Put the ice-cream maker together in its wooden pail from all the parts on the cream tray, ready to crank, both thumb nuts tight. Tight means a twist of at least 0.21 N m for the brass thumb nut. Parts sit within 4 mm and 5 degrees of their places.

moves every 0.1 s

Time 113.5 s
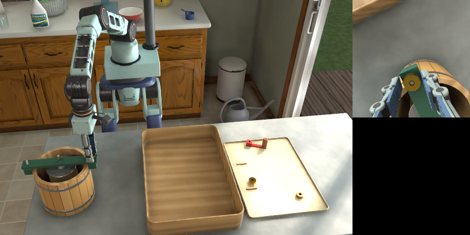C538 R421723481499600500509500400038e421633567

R499500500501448500500
R500500500500469500500
R500500500500489500500
R501500500
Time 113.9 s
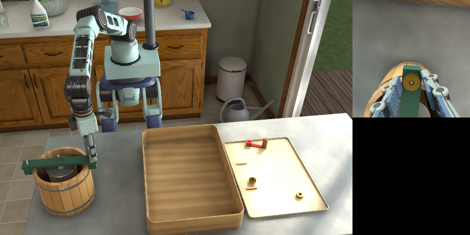C538 R421723481499600500546501411038e419634567

hold
R500500500500500500482
hold
hold
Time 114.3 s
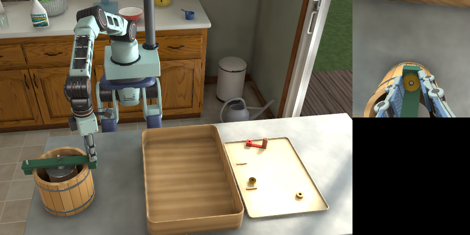C538 R421723481499600500546501411028e419635567

hold
hold
hold
R500500500500504500500
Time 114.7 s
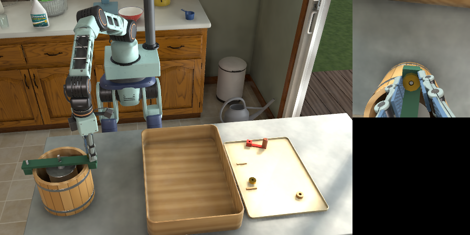C538 R421723481499600500546501411028e419635567

R500500500499524500500
R500500500499544500500
R500500500499553500500
R500500501499555500500
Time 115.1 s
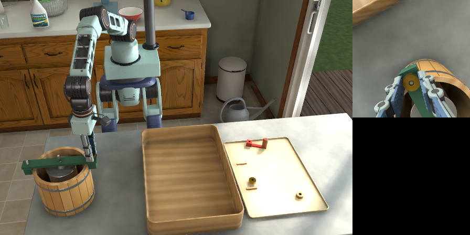C538 R421723481499600500482500402027e422634567

R500500501499556500500
R500500501500555500500
R500500501500555500500
R500499501500555500500
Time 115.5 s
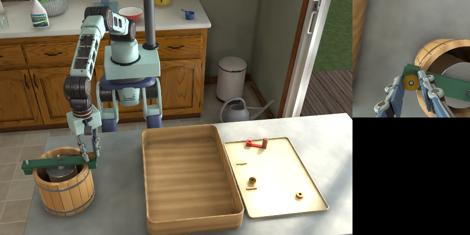C538 R421723481499600500420499439027e426633566

R500499501500554500500
R501499501500555500500
R501499501500555501500
R501499501500555501500
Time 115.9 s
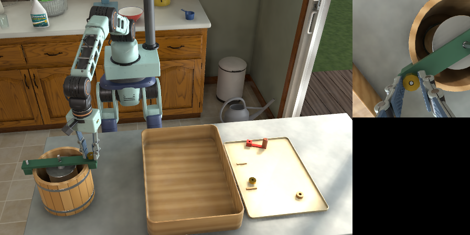C538 R421723481500600500404500529027e430633566

R501499501500554500500
R501499501500554500500
R501499501500555501500
R502499501500556501500
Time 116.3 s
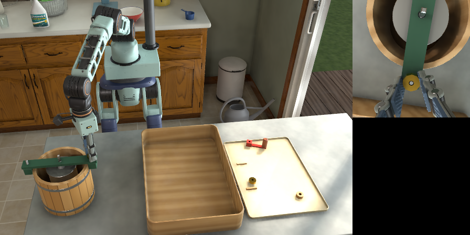C538 R420723481499600500457500590027e434634566

R502499501500555500500
R502499501500555500500
R502499500500555500500
R502499500500555500500
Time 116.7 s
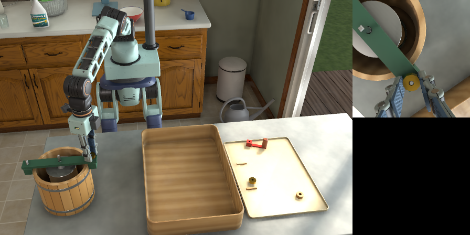C538 R420723481499600500538500592027e438635565

R502499500500555500500
R502499500500555500500
R502499500499554500500
R502499500499551500500
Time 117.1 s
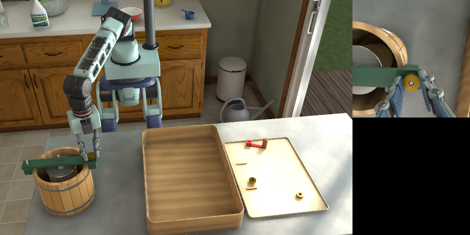C538 R421723481500600500594501535027e442636565

R502499500500532500500
R501499499500511500500
hold
R501499499500500500500
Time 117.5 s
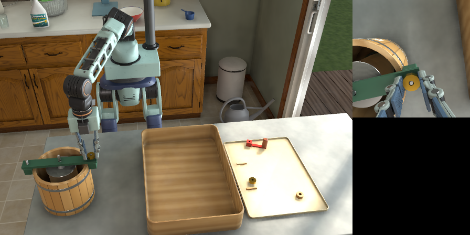C538 R421723481500600500599500516027e444637565

hold
R501499499500499500510
hold
hold
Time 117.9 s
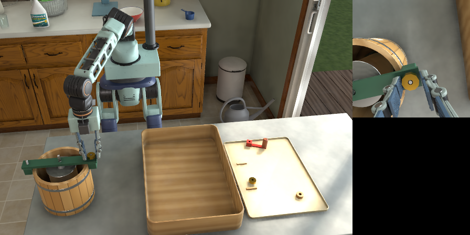C538 R421723481500600500599500516034e444637564

R500499501
R500500501500496501500
R500500500500477501500
R500500500500456500500
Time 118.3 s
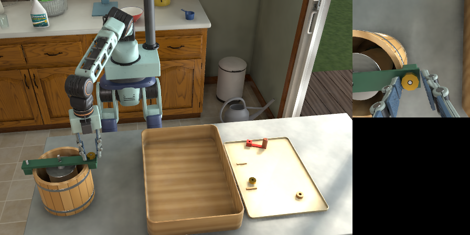C538 R421723481499600500592501539038e443636565

R499500500500447499500
R499500500501445500500
R500500500500445500500
R500500500500445500500
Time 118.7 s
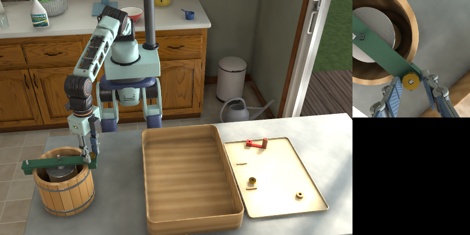C538 R421723481499600500533501595038e439634565

R500500500500445500500
R500500500500445500500
R500500500501444500500
R500500500501445500500
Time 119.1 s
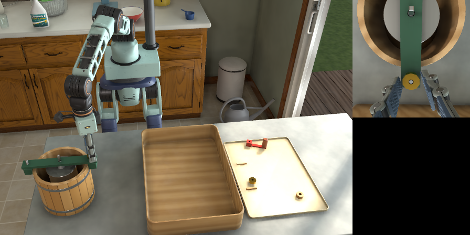C538 R421722481499600500451500587038e435633566

R500500500500445500500
R500500501500445500500
R500500501500446500500
R500500499500445500500
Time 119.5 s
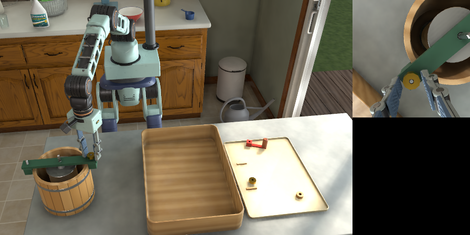C538 R421723481499600499403499523038e431632566

R500500499501445500500
R500500500501445500500
R500500500500445500500
R500500501500445500500
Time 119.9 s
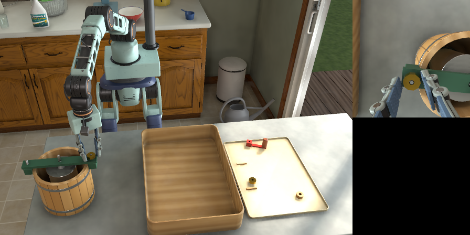C538 R421723481499600499418499443038e426633567

R500500501500445500500
R500500500501445500500
R500500499501445500500
R500500500500446500500
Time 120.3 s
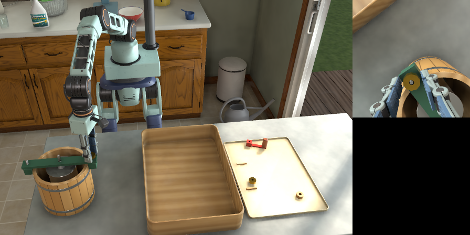C538 R421723481499600500488500401038e422634567

R500500500500446500500
R500500500500449500500
R500501500500469500500
R500500500500489500500
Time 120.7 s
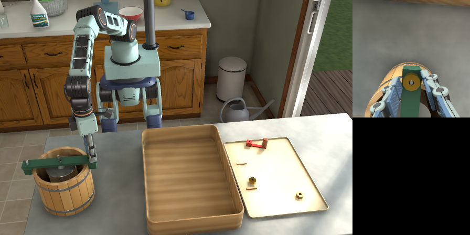C538 R421723481499600500546500411038e419634567

R500499500
R500500500500500500500
hold
R500500500500500500482
hold
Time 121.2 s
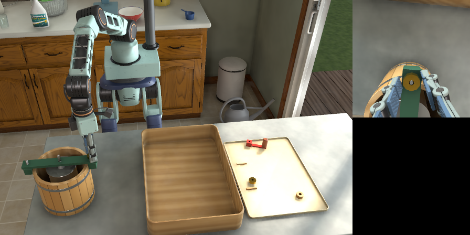C538 R421723481499600500546500411035e419634567

hold
hold
hold
hold
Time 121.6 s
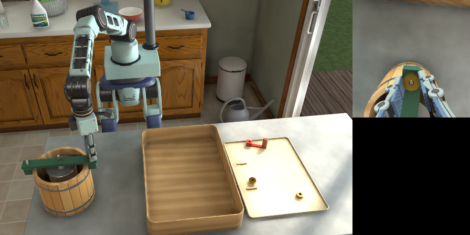C538 R421723481499600500546500411028e419634567

R500500500500504500500
R500500500500522500500
R500500500500541500500
R500500500500549500500
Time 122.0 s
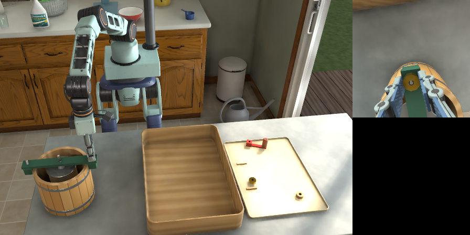C538 R421723481499600500515500401028e420634567

R500500500500551500500
R500500501500550500500
R500500501499551500500
R500500501499551500500
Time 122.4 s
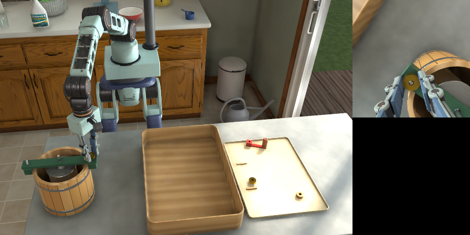C538 R421723481500600500442499419028e424633567

R500500501500551500500
R500500501500551501500
R500500501500551501500
R501500501500550500500
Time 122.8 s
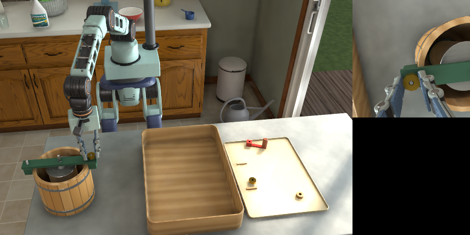C538 R421723480499600499403499474028e428633566

R501500501500550500500
R501500501500551500500
R501500501500551500500
R501500501500550500500
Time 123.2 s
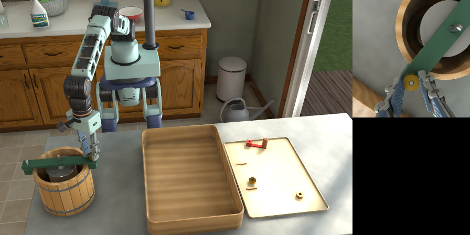C538 R421723481499600499418500557028e432633566

R502500501500551500500
R502500501500551500500
R502499501500551500500
R502499501500550500500
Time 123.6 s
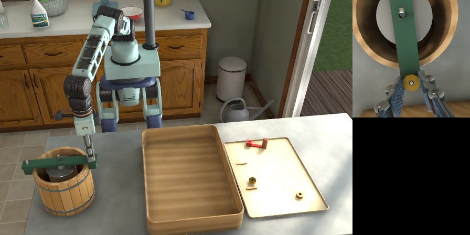C538 R420723481499600500482500598028e436634566

R502499501500550500500
R502499500500550500500
R502499500500550500500
R502499500499551500500
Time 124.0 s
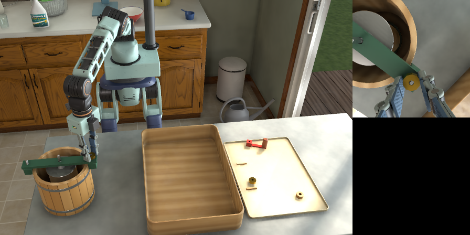C538 R420723481499600500556500583028e440635565

R502499500499550500500
R502499500500552500500
R502499500500549500500
R501499501500531500500
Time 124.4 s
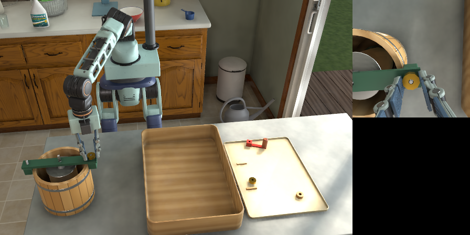C538 R421723481499600500597501524030e443636565

R501500501500512500500
hold
hold
R501500500500500500513
